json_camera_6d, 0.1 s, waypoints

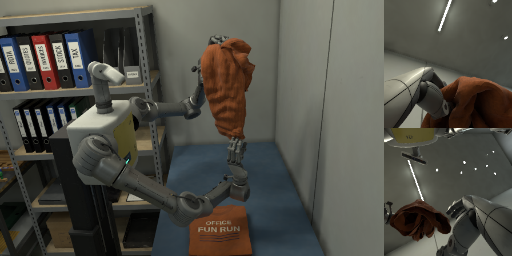R 203 64 1348, 26 -96 9, -51 -22 -83, 83, tips 11 1 134, 25 100 136, 6 100 135, -11 101 131. L 135 -335 1299, 45 29 -84, 8 93 36, 5, tips 16 -33 135, 25 -54 136, 8 -54 137, -12 -52 132. Base. Camera 1077, -7 -92 -40
{"right": {"position": [0.203, 0.064, 1.348], "rotation": [-0.818, -0.175, 0.548, -0.511, -0.215, -0.832], "gripper": 0.083, "thumb": [0.011, 0.001, 0.134], "index": [0.025, 0.100, 0.136], "middle": [0.006, 0.100, 0.135], "ring": [-0.011, 0.101, 0.131]}, "left": {"position": [0.135, -0.335, 1.299], "rotation": [-0.889, 0.229, -0.397, 0.079, 0.930, 0.360], "gripper": 0.005, "thumb": [0.016, -0.033, 0.135], "index": [0.025, -0.054, 0.136], "middle": [0.008, -0.054, 0.137], "ring": [-0.012, -0.052, 0.132]}, "base": [0.000, 0.000, 0.000]}

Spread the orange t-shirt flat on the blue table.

{"right": {"position": [0.201, 0.046, 1.340], "rotation": [-0.820, -0.174, 0.545, -0.510, -0.207, -0.835], "gripper": 0.083, "thumb": [0.011, 0.001, 0.134], "index": [0.025, 0.101, 0.136], "middle": [0.006, 0.100, 0.135], "ring": [-0.011, 0.100, 0.131]}, "left": {"position": [0.135, -0.335, 1.300], "rotation": [-0.885, 0.234, -0.402, 0.083, 0.930, 0.357], "gripper": 0.000, "thumb": [0.021, -0.078, 0.113], "index": [0.019, -0.030, 0.124], "middle": [0.006, -0.040, 0.128], "ring": [-0.011, -0.045, 0.129]}, "base": [0.000, 0.000, 0.000]}
